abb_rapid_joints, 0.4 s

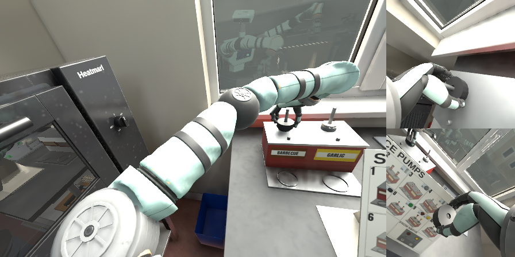R joints 116 71 -82 75 133 -77 18, 633 -239 296, 0 1 -100, 83 56 0, 47, tips 13 9 105, 19 69 105, 6 69 105. L joints 110 36 -97 37 126 -129 160, 678 283 158, 1 -1 -100, 8 -100 1, 50, tips 13 -5 104, 20 -68 106, 6 -69 106. Torso joints 180. Base. Head 54 26. Camera 161 74 497, 43 72 -54, 79 -59 -17
T_ROB_R: MoveAbsJ [115.6,71.2,-82.5,75.2,133.5,-77.1,18.1], vmax, fine, tool0;
T_ROB_R: g_MoveTo 47.0;
T_ROB_R: Set_thumb [12.9,9.2,104.6];
T_ROB_R: Set_index [19.3,69.0,105.5];
T_ROB_R: Set_middle [5.6,68.7,105.4];
T_ROB_L: MoveAbsJ [109.6,35.8,-96.9,37.4,126.5,-128.7,160.0], vmax, fine, tool0;
T_ROB_L: g_MoveTo 50.4;
T_ROB_L: Set_thumb [12.7,-5.3,104.4];
T_ROB_L: Set_index [20.4,-67.7,105.6];
T_ROB_L: Set_middle [5.7,-69.0,105.5];
Set_torso [180.1];
Set_base [0.0,0.0,0.0];
Set_head [53.7,26.0];

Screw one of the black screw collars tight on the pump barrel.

T_ROB_R: MoveAbsJ [115.5,71.2,-82.5,75.3,133.4,-77.0,18.1], vmax, fine, tool0;
T_ROB_R: g_MoveTo 32.1;
T_ROB_R: Set_thumb [13.5,29.1,101.6];
T_ROB_R: Set_index [18.3,59.0,104.5];
T_ROB_R: Set_middle [5.5,58.0,102.9];
T_ROB_L: MoveAbsJ [109.5,48.8,-94.3,62.2,111.1,-112.6,141.3], vmax, fine, tool0;
T_ROB_L: g_MoveTo 32.3;
T_ROB_L: Set_thumb [13.7,-27.3,102.1];
T_ROB_L: Set_index [19.2,-58.0,104.1];
T_ROB_L: Set_middle [5.1,-57.4,102.9];
Set_base [-0.1,-0.1,0.0];
